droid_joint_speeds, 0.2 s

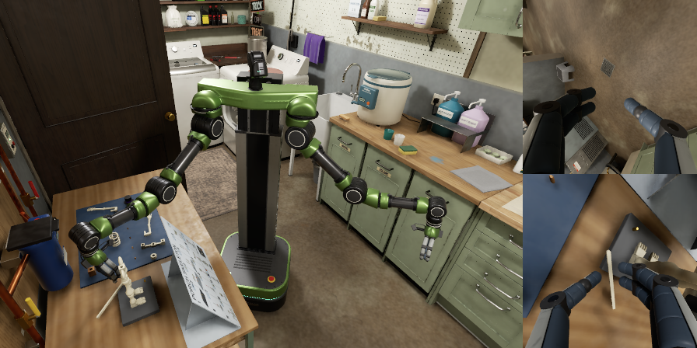R joints 22 57 43 -17 -103 -101, 697 -440 79, 1 41 -91, 27 87 40, 23, tips 0 -21 146, 12 20 147, -12 20 147. L joints 76 45 54 0 -90 -103, 329 834 28, 60 -17 -78, -65 46 -60, 40, tips 0 29 146, 12 -28 147, -12 -28 147. Torso joints 501. Base. Camera 1349 225 1069, -82 -12 -55, -15 99 2

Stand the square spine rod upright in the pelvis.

[0.00, 0.00, -0.01, 0.00, 0.01, -0.01, 0.81, 0.000, 0.000, 0.000, 0.000, 0.000, 0.000, 0.000, 0.000, 0.000, 0.00, 0.00, 0.00, 0.00, 0.00, 0.00, 0.68, 0.000, 0.000, 0.000, 0.000, 0.000, 0.000, 0.000, 0.000, 0.000, 0.000, 0.000, 0.000, 0.00]
